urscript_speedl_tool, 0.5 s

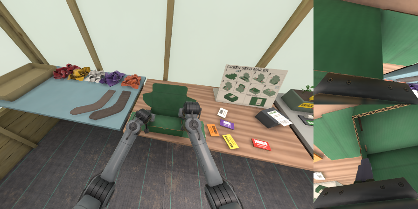R 184 588 428, 8 90 42, -98 0 19, 0. L -49 648 471, 12 81 57, -98 0 20, 7. Base. Camera 672, 0 74 68, 100 0 0

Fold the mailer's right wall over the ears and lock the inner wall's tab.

speedl(in_tool([0.044, -0.140, -0.068, -0.01, 0.00, -0.02]), a=5) # right
rq_move(254) # right
speedl(in_tool([0.000, 0.000, 0.000, 0.00, 0.00, 0.00]), a=5) # left
rq_move(254) # left
set_base([0.000, 0.000, 0.000])
